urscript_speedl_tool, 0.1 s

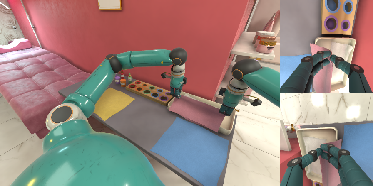R 367 395 431, 17 96 23, -58 29 -76, 0, tips 0 -18 143, 12 -7 144, -12 -9 142. L 191 395 567, 17 96 22, 59 -28 76, 0, tips 0 19 145, 12 3 145, -12 3 145. Base. Camera 503, -1 55 83, 100 2 0

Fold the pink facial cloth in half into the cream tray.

speedl(in_tool([-0.006, -0.060, 0.058, 0.00, 0.00, 0.00]), a=5) # right
rq_move(254) # right
set_thumb([0.000, 0.000, 0.000]) # right
set_index([0.000, 0.000, 0.000]) # right
set_middle([0.000, 0.000, 0.000]) # right
speedl(in_tool([0.005, 0.060, 0.059, 0.00, 0.00, 0.00]), a=5) # left
rq_move(255) # left
set_thumb([0.000, 0.000, 0.000]) # left
set_index([0.000, 0.000, 0.000]) # left
set_middle([0.000, 0.000, 0.000]) # left
set_base([0.000, 0.000, 0.00])
